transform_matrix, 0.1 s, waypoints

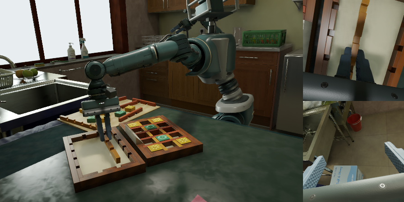R 401 -318 351, 84 16 -51, 12 -99 -11, 110. L 102 801 66, -24 17 -96, 56 83 1, 11. Base. Camera -389 1304 391, 51 -81 -30, -85 -52 -4
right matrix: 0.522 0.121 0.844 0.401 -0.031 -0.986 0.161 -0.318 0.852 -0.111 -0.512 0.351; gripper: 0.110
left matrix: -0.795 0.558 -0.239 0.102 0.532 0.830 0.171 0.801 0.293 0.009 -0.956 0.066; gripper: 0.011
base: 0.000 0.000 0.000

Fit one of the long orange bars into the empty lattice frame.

right matrix: 0.523 0.122 0.844 0.401 -0.031 -0.986 0.161 -0.317 0.852 -0.111 -0.512 0.351
left matrix: -0.794 0.559 -0.238 0.103 0.532 0.829 0.171 0.801 0.293 0.009 -0.956 0.062; gripper: 0.000
base: 0.000 0.000 0.001
